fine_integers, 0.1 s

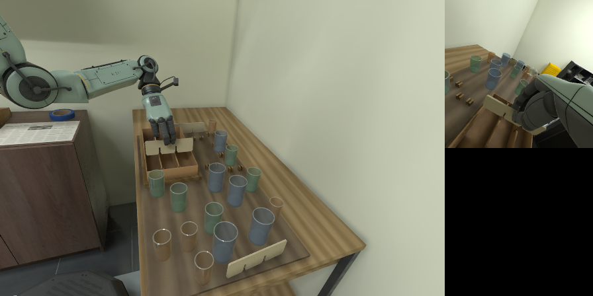R 451 -263 947, 4 -16 -99, -78 -62 7, 0, tips 20 47 148, 30 65 150, 8 66 149, -13 52 67. Base. Camera -159 -619 1331, 84 21 -50, 30 -95 10
45100,-26292,94706,27083,-13025,1626,0,1957,4741,14791,3009,6541,14958,783,6575,14910,-1341,5160,6730,0,0,0

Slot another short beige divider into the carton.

44781,-26271,94291,26914,-13294,1496,0,2146,6027,14288,2893,5913,14721,737,5966,14609,-1339,5164,6722,7,0,0
